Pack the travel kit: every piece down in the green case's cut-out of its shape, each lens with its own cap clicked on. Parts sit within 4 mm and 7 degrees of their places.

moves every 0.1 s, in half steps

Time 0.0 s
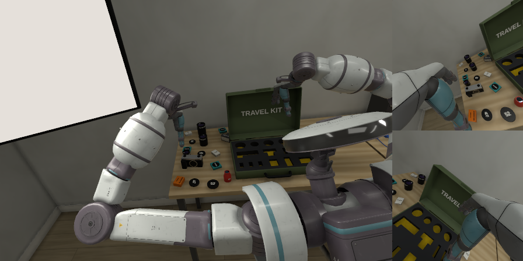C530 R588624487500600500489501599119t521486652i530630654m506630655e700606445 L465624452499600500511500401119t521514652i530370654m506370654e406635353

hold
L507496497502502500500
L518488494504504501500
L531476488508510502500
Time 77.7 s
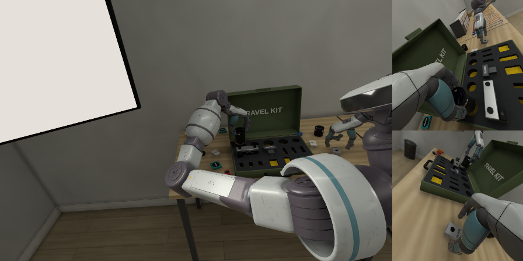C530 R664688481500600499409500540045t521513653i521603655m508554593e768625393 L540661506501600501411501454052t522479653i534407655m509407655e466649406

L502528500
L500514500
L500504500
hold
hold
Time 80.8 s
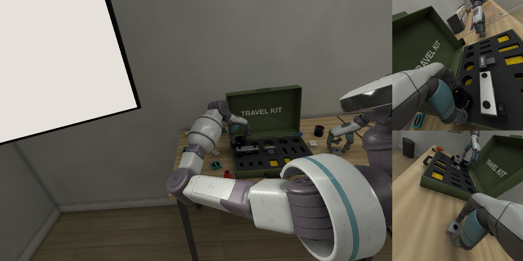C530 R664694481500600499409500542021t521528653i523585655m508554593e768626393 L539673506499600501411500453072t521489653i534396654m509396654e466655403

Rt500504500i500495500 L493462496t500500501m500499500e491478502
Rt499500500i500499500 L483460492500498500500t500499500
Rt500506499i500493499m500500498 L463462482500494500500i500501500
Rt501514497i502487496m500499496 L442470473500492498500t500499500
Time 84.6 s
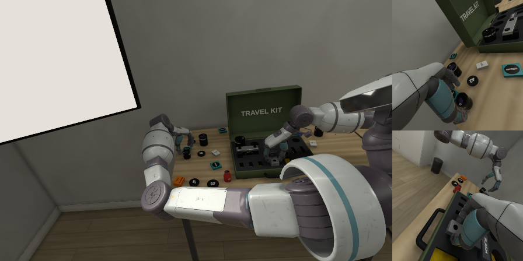C530 R574683461501600500400501506018t521530653i523583655m509555579e711643450 L459679507500600501437501422071t521488653i534396655m509396654e448647379

hold
hold
hold
Rt501510498i501491498 L500506500t500497500i500503500m500503500
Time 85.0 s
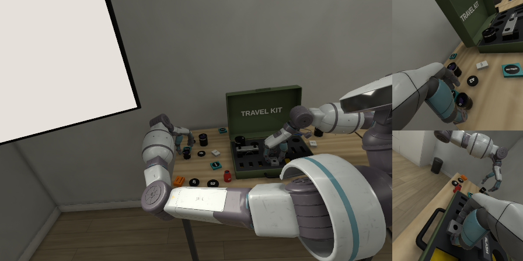C530 R574684461501600500400501506018t521530653i523583655m509555579e711644450 L459679507500600501437501422071t521488653i534396655m509396654e448647379

R500498500t500499500i500499500 L502514500t500496500i500505500m500505500
Ri500501500 L502522500t500496500i500505500
L502526500t500496500i500505500m500505500
Rt501500500i500501500 L502524500t500496500i500505500m500505500
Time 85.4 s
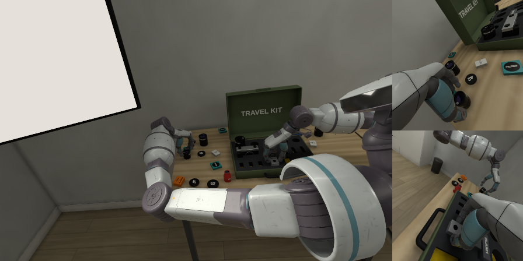C530 R574683461501600500400501506021t521528653i523585655m509555579e711644450 L459684507500600501437501422061t521483653i534402655m509402654e449649379

Rt500499500i500501500 L500518500t500496500i500505500m500505500
Rt500495500i499505500m500500501 L500510500t500496500i500505500m500505500
R502496500t500494500i499507500m500499507 L500506500t500496500i500505500m500505500
R502484500498500500500t500496500m500498509 Lt500496500i500505500m500505500
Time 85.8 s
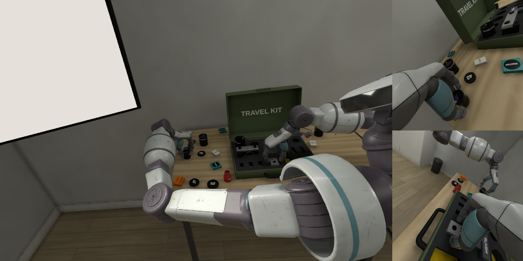C530 R574683461501600500400501506028t521524653i522590655m509554583e711643450 L459687507500600501437501422050t522479653i534409655m509408654e449650379

R505470503496502499500i499504500m500500510e503480505 Lt500496500i500505500m500505500
R522458511487504501500m500501507e517476498 Lt500496500i500505500m500505500
R543454518475508503500m500501505e534480487 Lt500495500i500505500m500505500
R569456529460512506500e551492472 Lt500495500i500505500m500505500
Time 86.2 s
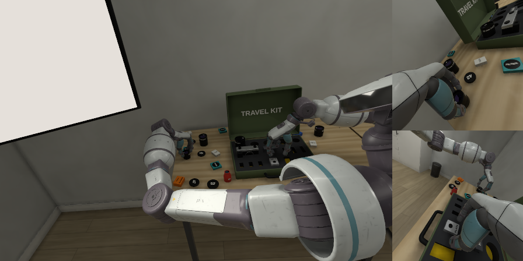C530 R580673463499599486401501510030t521523653i522593655m509554592e715639449 L459687507500600501437501422040t522475654i534414655m509414655e449650379

R586462537449514507500e559502464 Lt499500500i500505500m499500500
R593472541445516508500m500500501e558510459 Lt500494499i500502499m500502499
R590482538447516509500e552516460 L502498500t501485497i499506498m500506498
R575492533455512509500e543516464 L500490500t502476494i499509497m500510496
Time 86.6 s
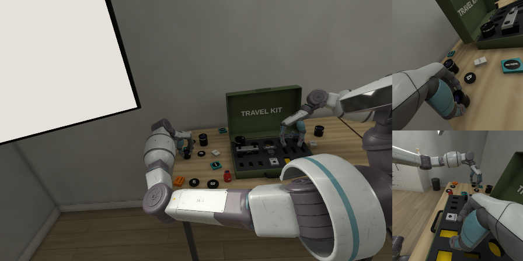C530 R599667470489586451402500522030t521523653i522593655m509554593e728641440 L459686507500600501437501422038t521473653i534415654m509415654e449650379

R558504525465510509500 L500480500t502476494i499511497m499511496
R536514514479506504500 L498458500t502476494i499512497m499512496
R517520506490502500500 L502438498498500500500
R504514501 L513418499e494468509
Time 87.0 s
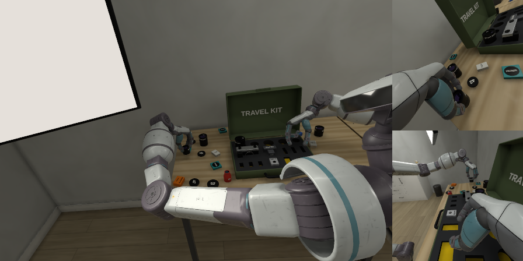C530 R606669472484578440403500526030t521523653i522593655m509554593e732644436 L460676507500600500437501422036t521472653i534416654m508415654e449647380

R502508500500500500500 L529410496500504500500i498512497e494466509
L559414490500508500500
L589426487500510498500
L608452483500512498500
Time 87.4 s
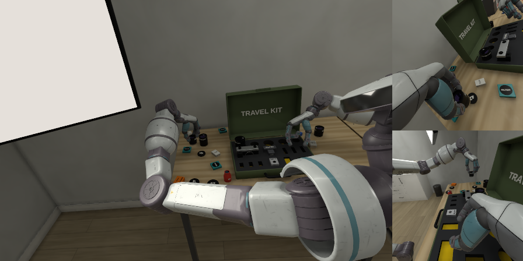C530 R606670472484578440403500526030t521523653i522593655m509554593e732644436 L475659504501600501433501426036t521472653i534416654m508415654e448642382

L617474480498514500500
L623490480498514500500e508506512
L625496480500514498500
R500500500 L625498480500516498500
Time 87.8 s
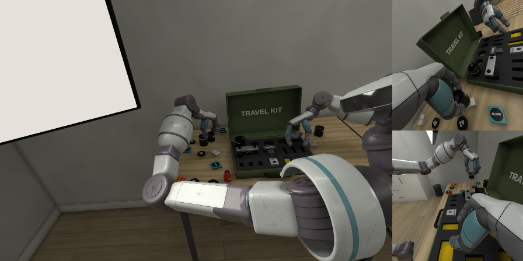C530 R606670472484579440403500526030t521523653i522593655m509554593e732644436 L501656500500600501425501434036t521472653i534416654m508415654e449643384

L626500484498516498500
L627500491498516498500
L626500495500516498500e533512548
L616498503500514498500e536506553
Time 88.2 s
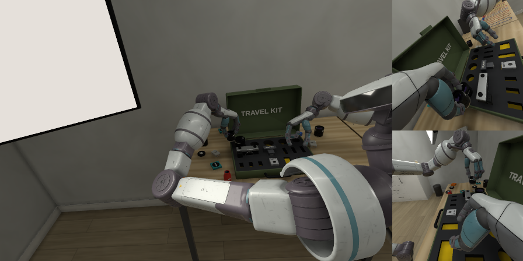C530 R606670472484579440403500526030t521523653i522593655m509554593e732644436 L529656498500600501418501443036t521472653i534416654m508415654e456647393

L609498509500512498500
L604502519500512500500
L598506528500512500500
L590520530500510498500
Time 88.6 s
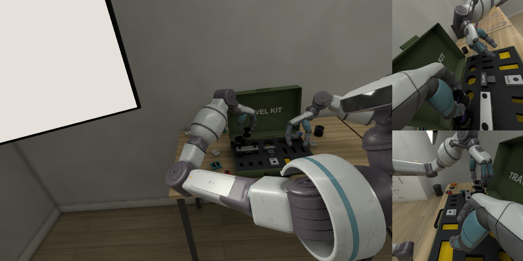C530 R606670472484579440403500526030t521523653i522593655m509554593e732644436 L551657502500600501413501450036t521472653i534416654m508415654e466649407

L576536527500508498500
L548550516500506500500
L523554507e510520500
L506546501
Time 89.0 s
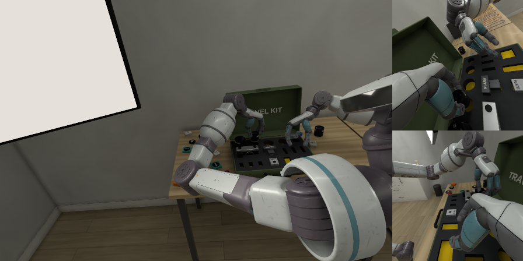C530 R606670472484579440403500526030t521523653i522593655m509554593e732644436 L560668505500600500411500454036t521472653i534416654m508415654e474654412

L500528500
L500514500
L500508500t503476494i498513497
hold
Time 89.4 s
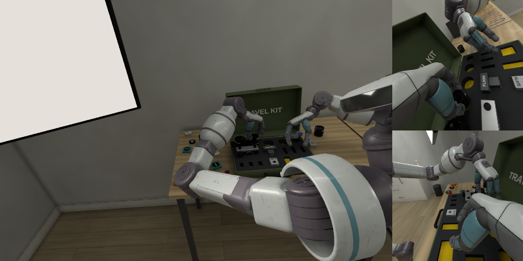C530 R606670472484579440403500526030t521523653i522593655m509554593e732644436 L560672505501600500411501454036t522472653i534416654m508416654e474656411

hold
hold
hold
L500504500504500501500
L500510500507500504500
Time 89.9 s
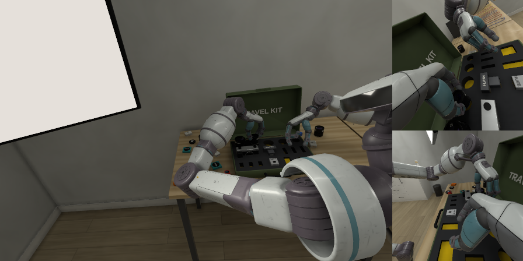C530 R606670472484579440403500526030t521523653i522593655m509554593e732644436 L560672505500600502411501454036t522472653i534416655m508416654e473656410

L500514498
L500514498
L500518500
L500524500
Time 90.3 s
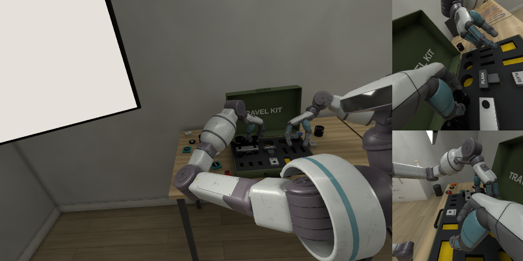C530 R606670472484579440403500526030t521523653i522593655m509554593e732644436 L560675505499600504411501453036t522472653i534416655m508416654e473658409

L500528500
L500526500
L500518500
L500508500
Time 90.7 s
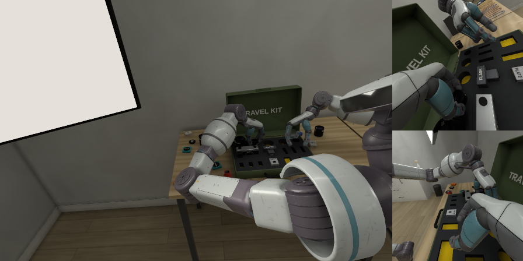C530 R606670472484579440403500526030t521523653i522593655m509554593e732644436 L560681505499600504411501454036t522472653i534416655m508416654e473660408

L500502500
hold
hold
R506486499t500501500i500498500
R516474499t501506499i501493499m500500499
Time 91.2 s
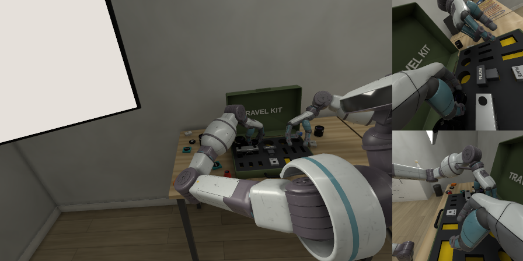C530 R606669472484579440403500526030t521523653i522593655m509554593e732644436 L560681506499600504411501454036t522472653i534416655m508416654e473660408

R543472501t500502500i500498500m500500501
R572480499t500504499i500496499m500501500e544480467
R600488499t500499500i500502500m500500501e560480450
R618492501i500501500e564478442
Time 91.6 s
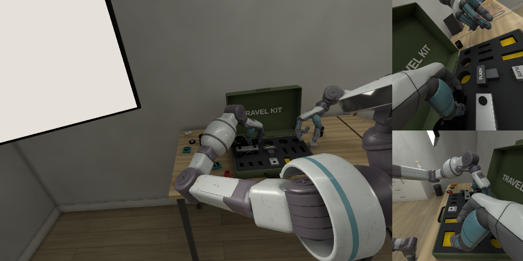C530 R621664472484579441403500526024t522527653i522588654m509554593e741640429 L560681506499600504411501454036t522472653i534416655m508416654e473660408

R623496506e560478441
R620498514e548480449
R608502538e527486471 L500500500
R590502567
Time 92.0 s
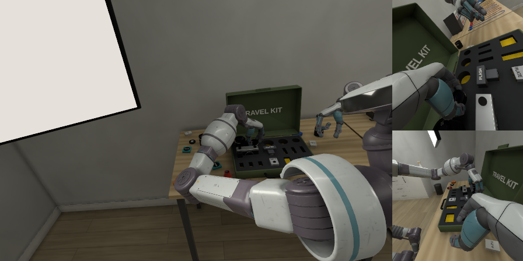C530 R647664476483579441404499526026t522526653i522590654m509554593e752636418 L560681505499600504411501454036t522472653i534416655m508416654e473660408

R545502596
R500504613
R473512607e423510581 Lm500510497
R466522589500498498500e427506570
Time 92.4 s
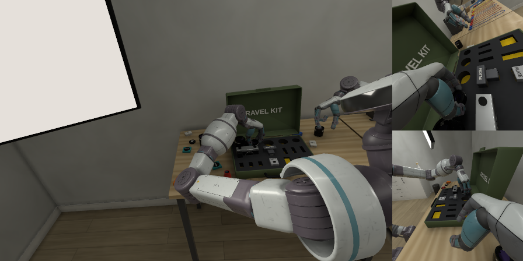C530 R651665498483578440403499526026t522526653i522590655m509554593e741638430 L560681506499600504411501453036t522472653i534416655m508416654e473661408

R472530563e442508551
R480536545
R485536530
R489536520
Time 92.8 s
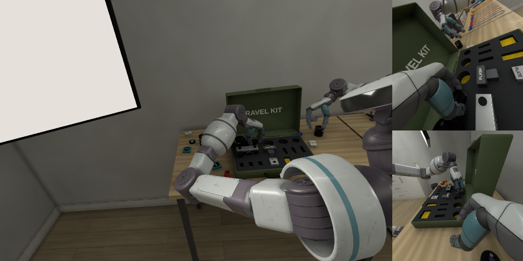C530 R647672508484578439403500525026t522526653i522590655m509554593e731641438 L560681505499600504411501454036t522472653i534416655m508415654e473660408

R493536515
R496536509
R497534505
R499536504
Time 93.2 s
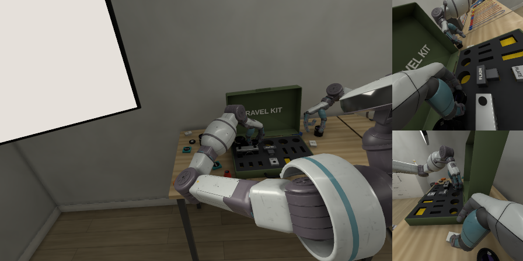C530 R646680511484578440403500525026t522526653i522590655m509554593e728644439 L560681505499600504411501454036t522472653i534416655m508415654e473660408

R500538502
R500536500e498508500
R500530500
R500524500
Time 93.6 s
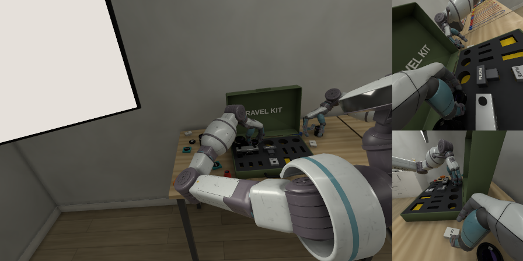C530 R646687511484578440403500525026t522526653i522590655m509554593e727646439 L560681505499600504411501454036t522472653i534416655m508415654e473660408

R498516500
R500508500
hold
hold
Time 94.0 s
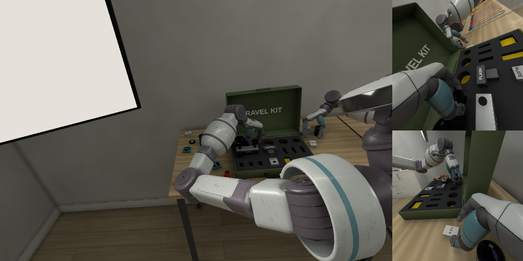C530 R646690511484578440403500525026t522526653i522590655m509554593e727647439 L560681505499600504411501454036t522472653i534416655m508415654e473660408

hold
R498506498
R499514496498500500500t500505499i500494499m500500498
R498522491t500500501i500499500m500500499
R498524491t500504500i500496500
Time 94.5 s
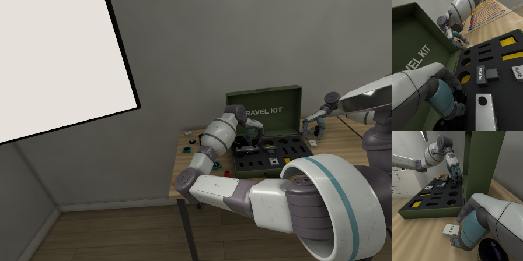C530 R645693510484578439403500525022t522528652i522587654m509554592e727649438 L560681505499600504411501454036t522472653i534416655m508415654e473660408

R498522491t500511498i501490498m500500497
R499516494t499500500i500501500m500500501
R499508496t500497501
Rt499494501i499507501
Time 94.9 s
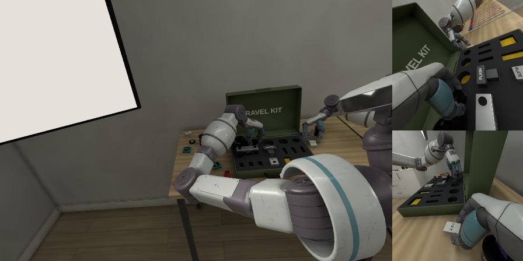C530 R645696508484578439403500525020t521530653i523586654m509554592e727650437 L560681505499600504411501454036t522472653i534416655m508415654e473660408

Ri499503501
R500500500t500499500
Ri500499500
hold
Rt500502500i500497500 Lt502482496i498510497m501508498
Rt500505500i500495500 Lt500494499i499504499m500503499
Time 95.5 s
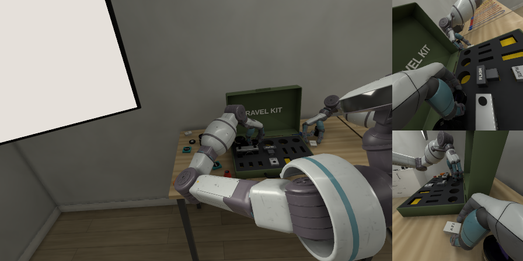C530 R645696508484578439403500525024t521527653i522589655m509554593e728650437 L560681505499600504411501454036t522472653i534416655m509415654e473660408

R500502500 L500498500t500501500i500499500m499500500
Rt500505500i501494500 Lm499499500
Rt500504500i501494500 L500498500i500499500
Rt500501500i500499500 Lt500500499i500499500m500499500
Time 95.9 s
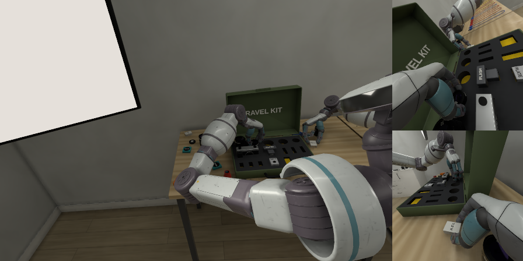C530 R645696508484578439403500525017t521532653i523583655m509554593e727650437 L560681505499600504411501454040t522474653i534414655m508414655e473660408

Rt501506498i501494498m500500499 Lt500502500i500497500m500497500
Rt501513496i502487496m500500496 Lt500507500i500491500m501492500
Rt502519495i503481495 L500498500t500509500i500489500m501489500
R500492498m500500496 L500484500t500511500i500488500m501488500
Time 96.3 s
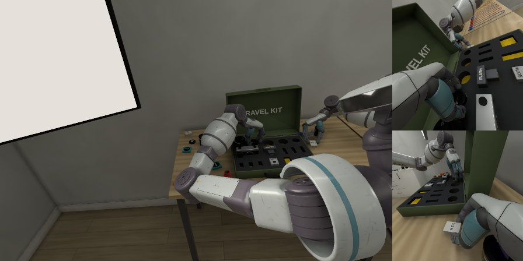C530 R645697508484578439403500525014t521533653i523582654m509554590e727651437 L560681505499600504411501454053t522479653i534406655m509407655e473660408

R501482496502498500500m500500496 L500468500t500507500
R500474490504496499500m500500496e513482497 L498462498m500495500
R498470481507492497500m500500496 L497462497t500501500
R498470473511488496500 L491462496
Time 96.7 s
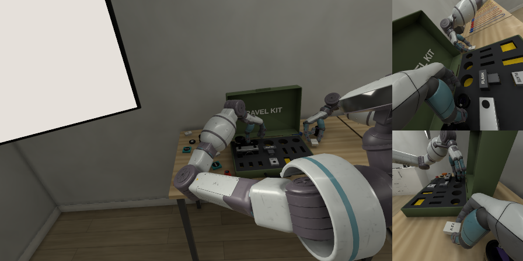C530 R645692506487580441402501522014t521533653i523582655m509554585e730648437 L560673505499600504411501454067t522486653i534399655m509398655e473657409

R495470466515486497500m500500496 L483460492500498500500
R496466454519482498500 L468460485500496500500
R496462442523476497500m500500496 L452460475500492500500e463476472
R493458427531470497500 L430468462500490498500e448478450
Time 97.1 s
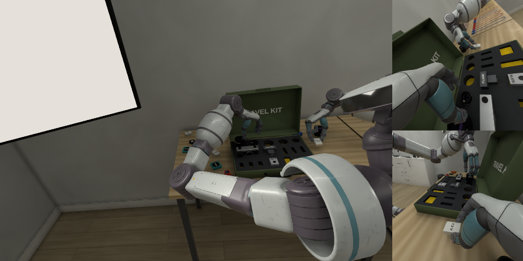C530 R645685497497588453400501508014t521533653i523582655m509554581e736644432 L553665502499600504413501451067t522486653i534399655m509398655e468653406

R491454412537464500500m500501498 L411478456498488498500e439482431
R489450399540458503500 L396490453498486498500
R488448393544454505500e551472454 L386494459498484500500
R482454394543450509500e544474458 L381500480498482500500
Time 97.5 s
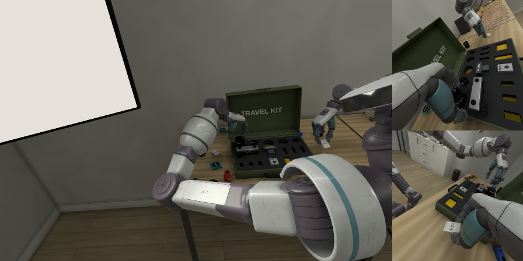C530 R643675477506598484402502478015t521533653i523582655m509555579e747638423 L531662492500600504419502442067t522486653i534399655m509398655e454649389

R470456401540448515500e532482468 L382500507498480500500
R449466415535448518500e510494490 L386504537498476500500
R427476429531446519500 L392502563500476500500
R404486452526446522500 L403502581500478500500
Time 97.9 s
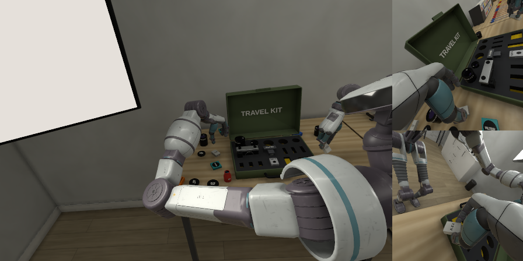C530 R632667459494599514418503442015t521533653i523582655m509555579e750636421 L506662499501600503430503429068t522486653i534399655m509398655e450647382

R387494475523448525500 L413502591500478500500
R381500491520450529500e425544561 L420502597500478500500
R381502501520452531500e422546557 L423502600502478500500
R382504507519456533500e417552552 L423504600502478502500
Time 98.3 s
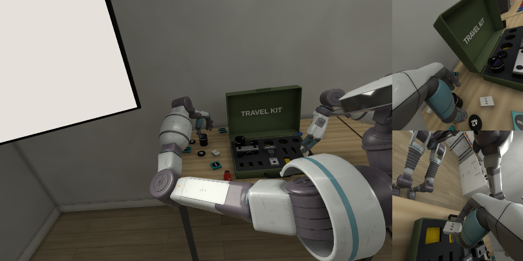C530 R605666457467592523445501416015t521533653i523582655m509555579e734645434 L488662519502600502442503418068t522486653i534399655m509398655e455645394

R383506511517456536500e415558545 L423510598502478502500
R384508516512458537500e409560540 L426524596503480503500
R386512518510460537500e404560534 L433542592503482503500
R396516516509464535500e409558525 L448568571502484502500
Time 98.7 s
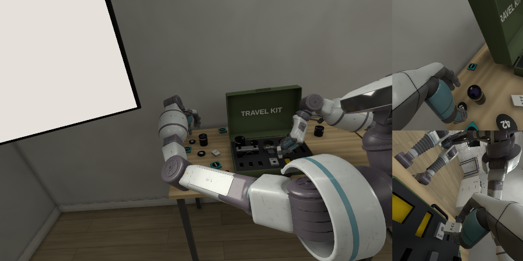C530 R578667459438577516475500403015t521533653i523582655m509555579e714658443 L471667540503600502455503411068t522486653i534399655m509398655e465641409

R411518515506468530500e417552517 L465582548502488502500
R430524511503476523500e432542510 L484580525
R449528507502484517500 L498566510
R475528503502490509500 L502550500
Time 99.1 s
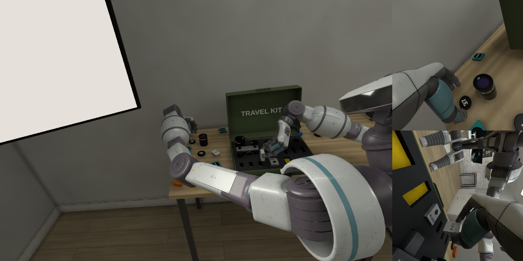C530 R561672461423563504495499400015t521533653i523582655m509555579e698668446 L466684546502600502460503409068t522486653i534399655m509398655e471645413

R492524500501496504500 L502530500
R500514502 L502516500
R500508500
L502502500
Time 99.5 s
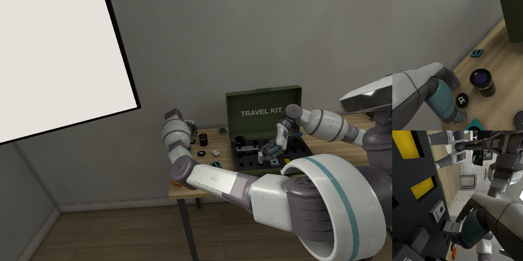C530 R560675462421562503497500400015t521533653i523582655m509555579e697670445 L466688547502600503460504409068t522486653i534399655m509398655e471647413

hold
hold
R502502500t503518496m500501499
hold
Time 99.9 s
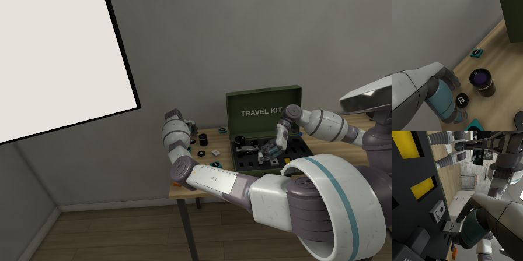C530 R560676462422562503496500400015t522533653i523582655m509555579e697670445 L466688547502600503460504409068t522486653i534399655m509398655e471647413

R500500500
hold
hold
R500502500
R500506498
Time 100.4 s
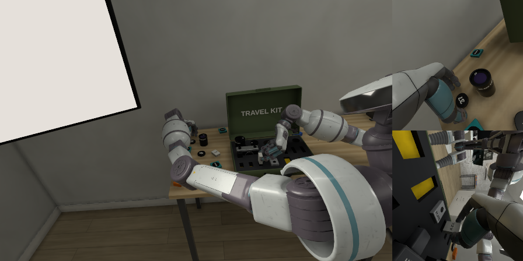C530 R560676462422562503496500400015t522533653i523582655m509556578e697670445 L466688547502600503460504409068t522486653i534399655m509398655e471647413

R500510498498500498500
R500512500
R500512500500500500500
R500510500
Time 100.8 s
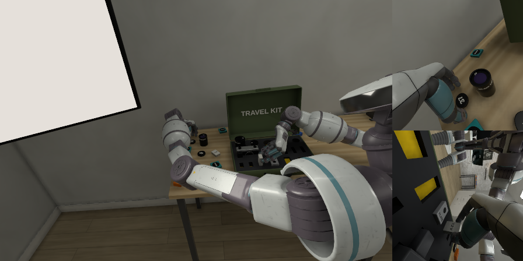C530 R560678461422563502496499400015t522533653i523582655m509556578e697672444 L466688547502600503460504409068t522486653i534399655m509398655e471647413

R500506500
hold
hold
hold
R500504500
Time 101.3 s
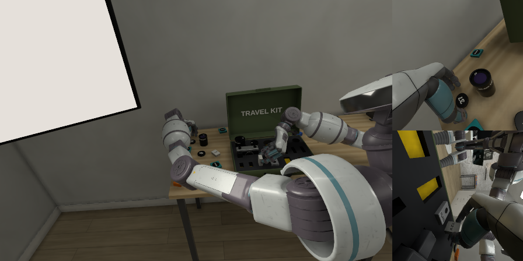C530 R560679461422563502496499400015t522533653i523582655m509556578e697672444 L466688547502600503460504409068t522486653i534399655m509398655e471647413

R500512500
R500522500
R502526500
R502518500
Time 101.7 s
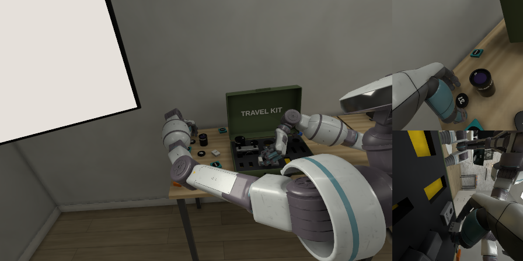C530 R560683461422562502497499400015t522533653i523582655m509556578e697674443 L466688547502600503460504409068t522486653i534399655m509398655e471647413

R500508500e504496499
R500504500
hold
L500500500
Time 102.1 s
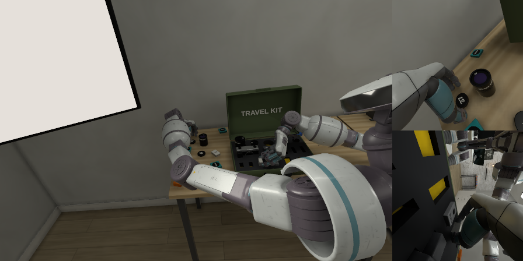C530 R560685461422562502496499400015t522533653i523582655m509556578e698674442 L466688546502600503460504409068t522486653i534399655m509398655e471647413

Rt502514497i502485496
Rt502509498i501491497
Rt501505499i500495499 L500502500t500497500i499502500m500502500
R500498500t500502500i500498500 L500510500t500494500i499505500m500505500
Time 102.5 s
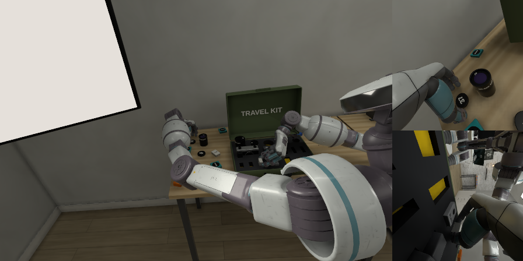C530 R560685461422563502496499400016t522533653i523583655m509556578e698674442 L466688547502600503460504409066t522485653i534400655m509399655e471647413

Rt500501500i501500500 L502520500
Rt500499500i501500500 L502526500t500495500i500505500m500505500
L500526500t500496500i500505500m500505500
Rt500499500i499500500 L500518500i500505500m500505500
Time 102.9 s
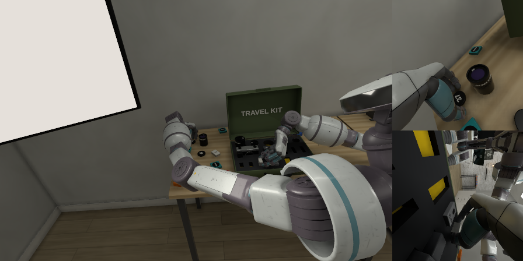C530 R560684461422563502496499400019t522531653i524584655m509556578e698673442 L467694547502600503460503409053t522479653i533406655m509406655e472649413

Rt500498500i499503500 L500510500t500497500i500505500m500505500
Rt500493500i499507500m500499504 Lt500496500i500505500m500505500
R500496500t500490499i499510499m500498509 Li500505500m500505500
R500486502t500489500i499511500m500499510 L500504502502500500500t500496500i500505500m500505500
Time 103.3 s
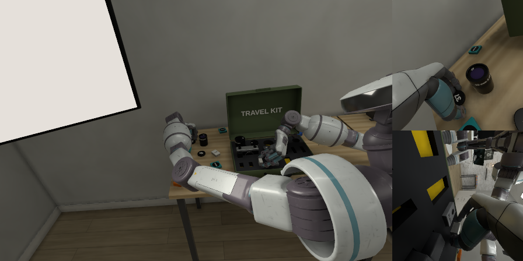C530 R560684461422563502496499400029t522524653i522592655m509554584e698673442 L467694547501600503460503409045t522478653i533412655m509412655e472649413

R503472503500502498500t499489500i499511500m500499509 Lt500495500i500505500m500505500
R519460508499510496500t499489500i499511500m500500506 Li500505500m500505500
R539456517498520491500t500493500 Lt499495500i500505500m500505500
R566464527497532485500t500496500m500500502e572458491 Lt499499500i500501500m500502500
